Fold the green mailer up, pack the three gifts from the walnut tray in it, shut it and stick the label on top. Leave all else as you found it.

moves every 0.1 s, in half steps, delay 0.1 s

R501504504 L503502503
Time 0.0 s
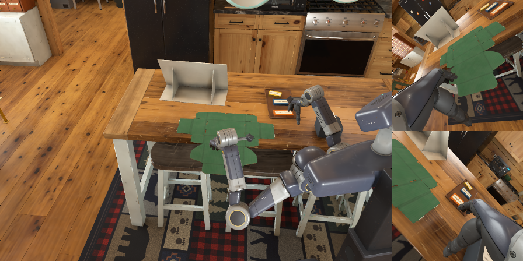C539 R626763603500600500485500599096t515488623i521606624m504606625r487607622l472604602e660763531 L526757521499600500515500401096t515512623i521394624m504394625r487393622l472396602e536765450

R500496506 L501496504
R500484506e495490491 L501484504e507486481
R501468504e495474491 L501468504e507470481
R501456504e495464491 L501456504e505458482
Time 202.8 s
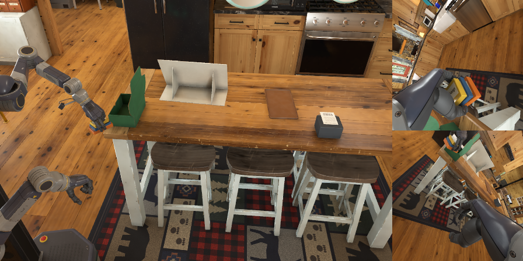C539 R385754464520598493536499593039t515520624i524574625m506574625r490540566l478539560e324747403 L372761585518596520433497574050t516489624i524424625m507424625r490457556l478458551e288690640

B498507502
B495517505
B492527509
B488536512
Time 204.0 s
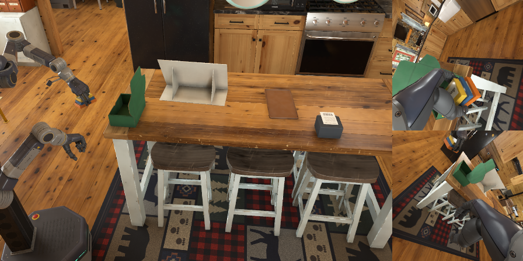C539 R361753532521598495523500597039t515520624i524574625m506574625r490540566l478539560e306748461 L332761651516597521424498565050t516489624i524424625m507424625r490457556l478458551e246688692

B480556518
B482551516
B485545514
B486539512
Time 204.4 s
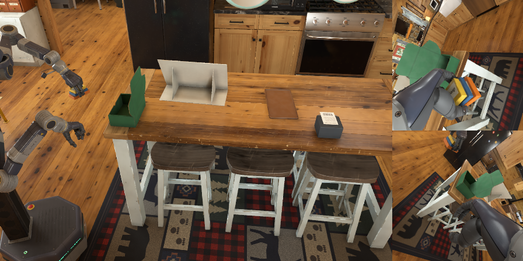C539 R354756553519598497519499598039t515520624i524574625m506574625r490540566l478539560e299748479 L321761670514596522422497562050t516489624i524424625m507424625r490457556l478458551e229688708

B488532510
B492523507
B496512504
B500505499
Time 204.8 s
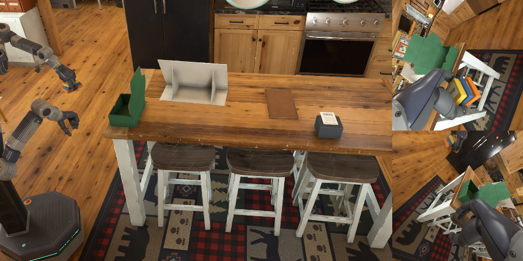C539 R344754569521598497516500599039t515520624i524574625m506574625r490540566l478539560e293748495 L307761686514597522420498560050t516489624i524424625m507424625r490457556l478458551e213689720

Lt503466493i499516497m498516496 B505506493
B512514486
B518523479
B524532473
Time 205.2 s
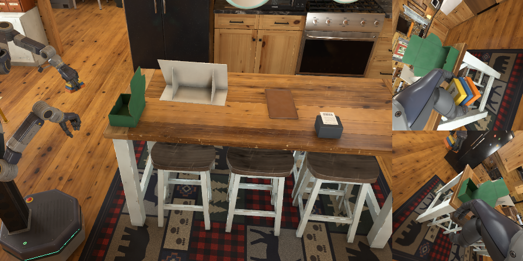C539 R346755569520598497520499598039t515520624i524574625m506574625r490540566l478539560e292748499 L314761686515596522422497563050t516489624i524424626m505424626r490457556l478458551e221689727

B529538466
B534543461
B538547457
B541550454
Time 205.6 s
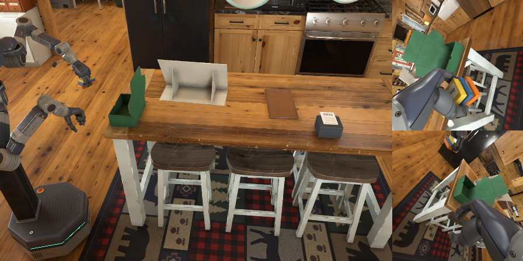C539 R351755579520598494531500595039t515520624i524574625m506574625r490540566l478539560e290748514 L333761700517597520430498571050t516489624i524424626m505424626r490457556l478458551e245689749

B542551452
B542551451
B541551452
B540549455
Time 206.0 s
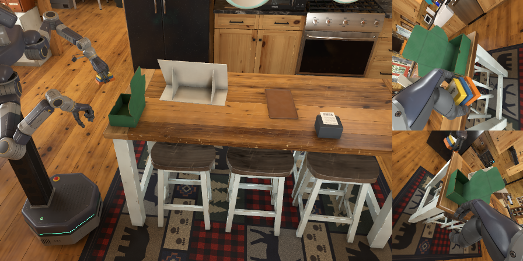C539 R359755588519598491545500589039t515520624i524574625m506574625r490540566l478539560e288748532 L359761710519597517441498581050t516489624i524424626m505424626r490457556l478458551e278689771

Lt501466492m500515495 B537546458
B534541464
B530535470
B525528474
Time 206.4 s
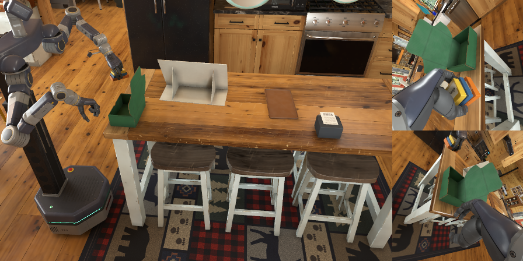C539 R363753596519598489554499584039t515520624i524574625m506574625r490540566l478539560e289748548 L376760718522596515450498587050t516489624i525424626m506424626r490457556l478458551e309688786

B519520478
B511512487
B503505495
hold
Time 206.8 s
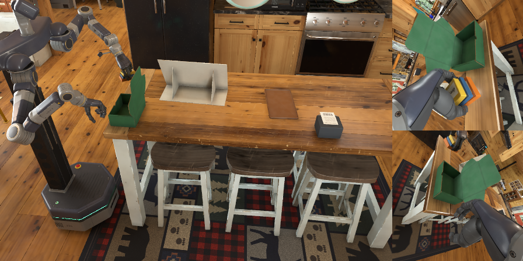C539 R371755596516598488558500581039t515520624i524574625m506574625r490540566l478539560e294747552 L389762716521597514455497589050t515489624i525424626m506424626r490457556l478458551e323690789

hold
hold
hold
hold
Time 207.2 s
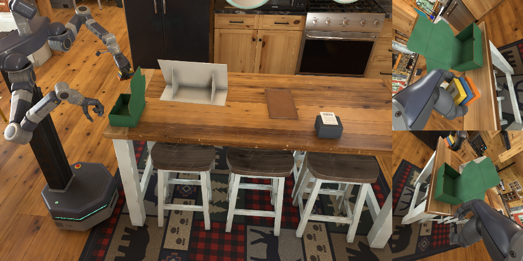C539 R367754596518598488558499581039t515520624i524574625m506574625r490540566l478539560e293747552 L385760716523596514454498589050t515489624i525424626m506424626r490457556l478458551e322690789

hold
hold
hold
hold
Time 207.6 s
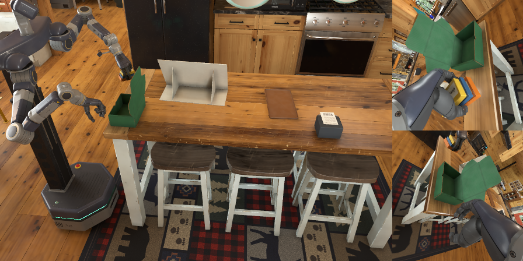C539 R368754596517598488558500581039t515520624i524574625m506574625r490540566l478539560e293747552 L386761716522597514454497589050t515489624i525424626m506424626r490457556l478458551e322690789

R504504499500500500500 L511504480500532500500e483550513
L523508463502562499500e507582510
L526506453500568500500e526566497
L523504448500562500500e536538488
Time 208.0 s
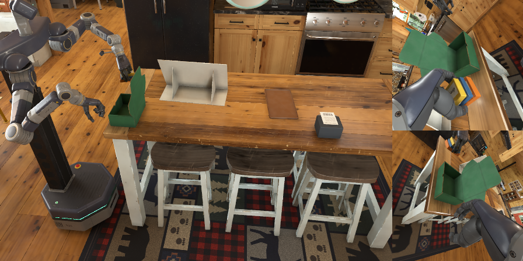C539 R368755596517598488558500581039t515520624i524574625m506574625r490540566l478539560e293748552 L389762710526596506488497599050t515489624i525424626m506424626r490457556l478458551e329704788

L520504436500546500500e543518482
L518506429500528500500e545500477
L514506417500514500500e546488473
L511504406e547478468
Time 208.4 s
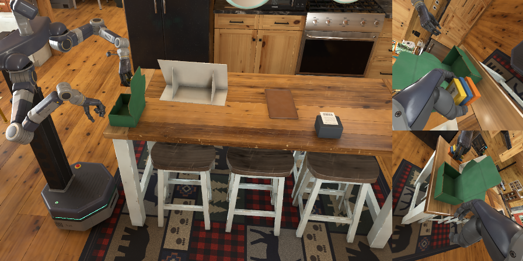C539 R368754596517598488558500581039t515520624i524574625m506574625r490540566l478539560e293747552 L392763694526597500512497599050t515489624i525424626m506424626r490457556l478458551e344707780

L505506393t502467493i498517496m500516495e554468456
L501506385e558468447
L502506387e557470434
L502510396e549474437
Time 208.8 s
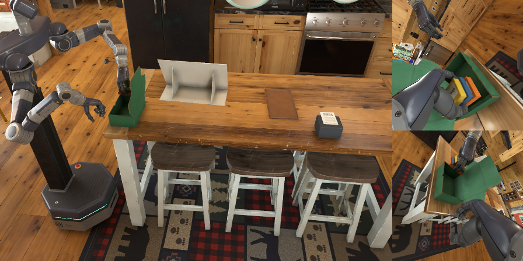C539 R368754596517598488558500581039t515520624i524574625m506574625r490540566l478539560e293747552 L392764670526597500513497599050t515489624i524424625m507424626r490457556l478458551e360704765

L504522412e538482444
L509524429e528486453
L508520460e513488473
hold
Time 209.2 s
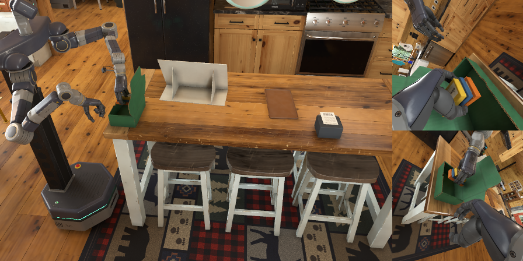C539 R368755595517598488558500581039t515520624i524574625m506574625r490540566l478539560e293747552 L392768654526597500513497599050t515489624i524424625m507424626r490457556l478458551e368705752

L507500502
hold
L505506503
L506528500
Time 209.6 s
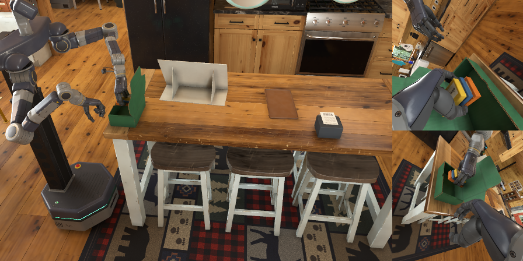C539 R368754596517598488558500581039t515520624i524574625m506574625r490540566l478539560e293747552 L392768655526596500512497599050t515489624i524424625m507424626r490457556l478458551e368705752

L508550500
L506556500e497504505
L506552500
L506546500
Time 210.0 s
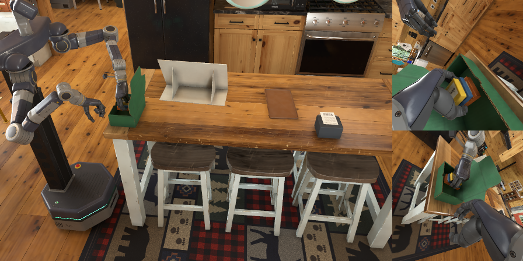C539 R368755596517598488558500581039t515520624i524574625m506574625r490540566l478539560e293747552 L393779655526597500512497599050t515489624i524424625m507424626r490457556l478458551e368711751

L506540500t503466493
L506532500
L507530502
L507524502
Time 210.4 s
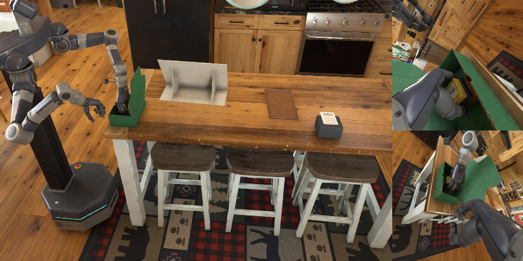C539 R368755596517598488558500581039t515520624i524574625m506574625r490540566l478539560e293747552 L393786655526597500512497599050t516489624i524424625m507424626r490457556l478458551e368715750

L506518500
L506512500
hold
hold
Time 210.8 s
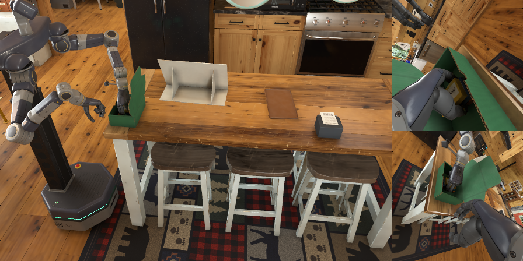C539 R368755596517598488558500581039t515520624i524574625m506574625r490540566l478539560e293747552 L393789655526596499512497599050t516489624i524424625m507424626r490457556l478458551e368717750

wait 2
L508502500
L512504499
L512504499
hold
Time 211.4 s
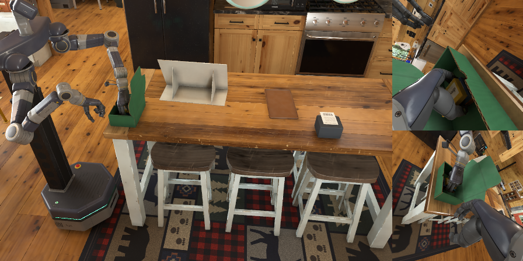C539 R368755596517598488558500581039t515520624i524574625m506574625r490540566l478539560e293747552 L393789654526596499512497599050t516489624i524424625m507424626r490457556l478458551e368718750

hold
Rt500499500i500501500
Rt500494501i500507502m500503501r500500503l501500500
Rt500483501i499518502m500513502r500498517l502497509
Rt500474500i498526500m499524502r498519546l500506533
Rt500475498i497524497m498526500r497551552l496535547
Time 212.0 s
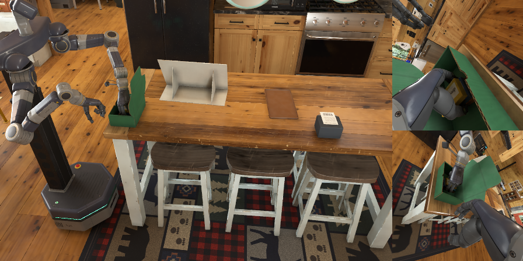C539 R368755596517598488558500581070t515504626i523592628m506587627r490539588l480536572e293747552 L393789654526596499512497599050t516489624i524424625m507424626r490457556l478458551e368718750

Rt500483497m498519498r498566534l492564532
Rl493553512
Rr501520498l498530496
Rr500507499l500510496
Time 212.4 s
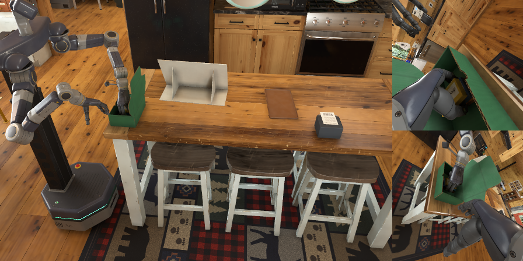C539 R368755596517598488558500581096t515488623i521605624m504606625r488603622l472598606e293747552 L393789654526596499512497599050t516489624i524424625m507424626r490457556l478458551e368718750

Rl500507496 Lt501479497i498510498m499509497
Lt500496500i500502500m500502500
Lt500501500i500499500m500499500
Rl500501500 Lt500502500i501498500m500498500
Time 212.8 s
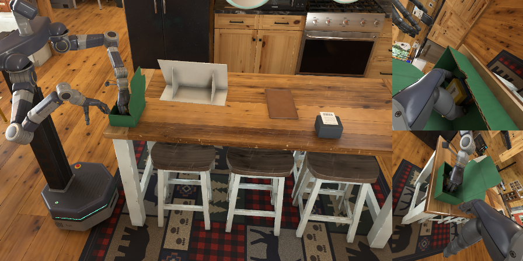C539 R368755596517598488558500581096t515487623i521605624m504606625r487607622l472604602e293747552 L393789654526596499512497599054t516491624i524423625m506423626r490457556l478458551e368718750

Lt500503500i500496500m500496500
Lt500504500i500493500m500493500r500501501l500501501
Lt500508500i499488500m500488500r500501502l500500503
Lt499505500r500502507l500501504
Lt499502500l501503504
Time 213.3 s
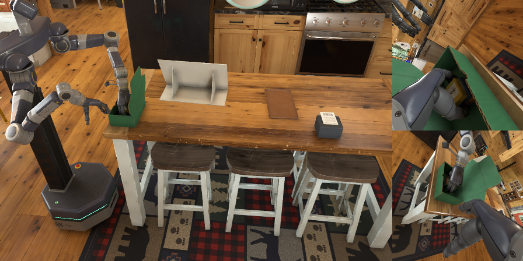C539 R368755596517598488558500581096t515487623i521605624m504606625r487607622l472604602e293747552 L393789654526596500512497599069t516497624i524413626m506413626r490458557l478458553e368718750

Lt499499500i500499500r500502509l501502505
R504502501 L507496502t500498500r500501508l500500503e498468515
R507502504504500501500 L508474508496500501500r500500503l500500503
R513500509510498499500 L509458510494500502500
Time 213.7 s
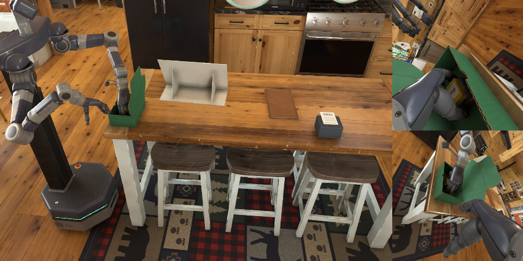C539 R368755596517598488558500581096t515487623i521605624m504606625r487607622l472604602e293747552 L393789654526596499512497599073t515497624i524410626m506410626r490460567l478461558e368717750

R520498513516498498500 L508456508
R528498517520498498500 L505462505
R533498522529498498500 L502470501e495456518
R539496529534496497500 L502478499
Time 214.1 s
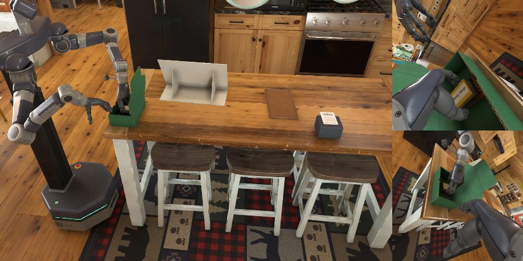C539 R372754600518598502557488581096t515487623i521605624m504606625r487607622l472604602e296751555 L393778656526597497512500599072t515497624i524410626m506410626r490459566l478461559e367712754

R545496533539496498500 L504490499
R542498530535496499500
R525500516520498498500
hold
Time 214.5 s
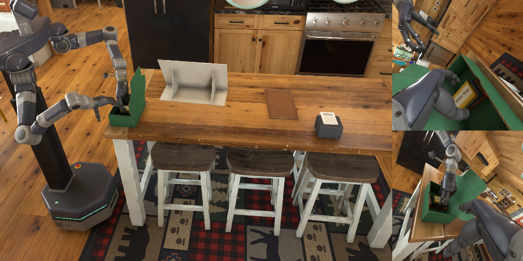C539 R380753607519594527554467577096t515487623i521605624m504606625r487607622l472604602e300755559 L393776656526597497512500599072t515497624i524410626m506410626r490459566l478461559e367711754

hold
hold
hold
R506502500
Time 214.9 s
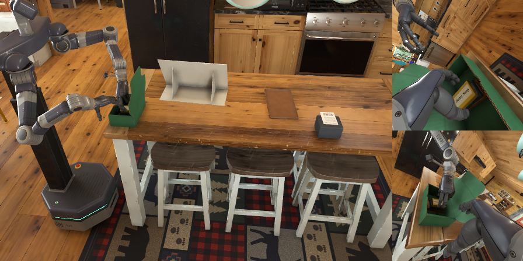C539 R380752607520594528554466577096t515487623i521605624m504606625r487607622l472604602e299756559 L393776656526597497512500599072t515497624i524410626m506410626r490459566l478461559e367711754

R510504499
R512506499
R510506499
hold
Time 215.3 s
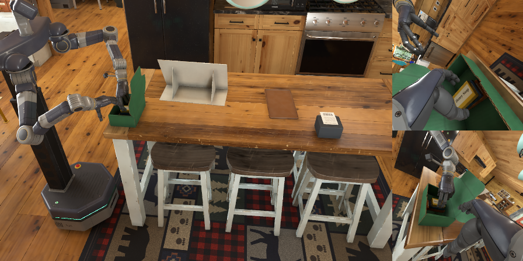C539 R381753607519594528554466577096t515487623i521605624m504606625r487607622l472604602e300756560 L393776656526597497512500599072t515497624i524410626m506410626r490459566l478461559e367711754

hold
R519506493515522502500t500504501i500497501m500496500r500497500l500498501e462520513 L505502503500484506500t500497500i500503500m500503500
R535508484529546507500t500512502i500488501m500488500r500489500l500492504 L506500507499470511500t500488500i500511500m500512500
R538508481535554507500t500512501i500488501m500488500r500489500l500492504 L506498507499466513500t500488500i500511500
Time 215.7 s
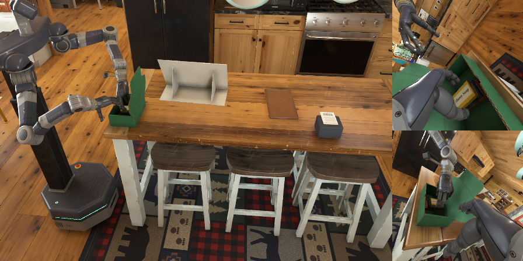C539 R384753606522592532563461567096t515490623i521603625m504604625r487604622l472603603e297759562 L393776656523597499504500600069t515495624i524412626m506411626r490459566l478461559e367709754

R539506483535554507500t500513500i500490499m500488500r500489500 L506500507500464515500t500489500i500511500m500512500
R539508483538556508500t500511500i500491499m500488500r500489500l501494503 L506500507499466513500t500496500i500502500m500503499r500500499
R537510484538560510500t500512500i500489500m500488500r500489500l501487503 L506500507499470513500t501482497i499509499m500509498r500500497l501500498e495460505
R537508485540562508500t500507500i500496500m500498500l500490502 L506500507499470513500t500501500i500501500m500501500r500501500l501500500
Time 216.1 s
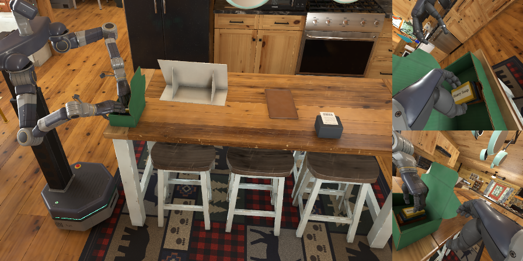C539 R391754603531584544584454530070t515504624i521589625m504589625r487591622l472595607e293765569 L392775657514599503482500598045t515484624i524423626m506424625r490459566l478461559e367705753

R537508485540564508500t501521498i500490500m500496500r500494500l500492501 L506502507501470510500t501486497i499510498m500509498r500500499l500500499
R537508485540564510500t500501500i500499500m500499500 L505502505501474510500t499506501i500498500m500498501r500500501l500500501
R537508485540562510500t501515498i500490499m500492499 L504502505500480508500l500500501
R538510487540562510500t500493501i500501500m500498500 L505502505500482508500r500500501
